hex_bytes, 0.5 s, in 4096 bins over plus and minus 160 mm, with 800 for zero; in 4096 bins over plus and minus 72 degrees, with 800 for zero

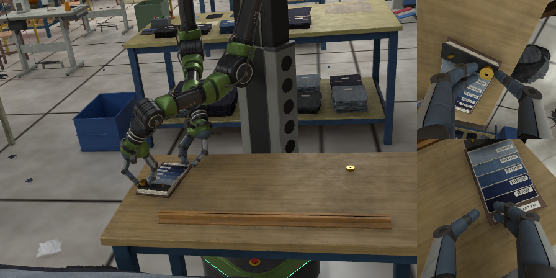R -156 781 1450, -37 76 -53, -82 -1 57, 24, tips 0 -21 145, 12 20 147, -12 20 147. L -303 762 1321, 5 100 0, -100 5 1, 29, tips 0 24 145, 12 -23 147, -12 -22 146. Base. Camera 1670, -5 44 90, 99 12 0

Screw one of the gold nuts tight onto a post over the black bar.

800800800800800800C9D80080080080080080080080080080480B8007FB804799C528007F3800800814800800800800800800800
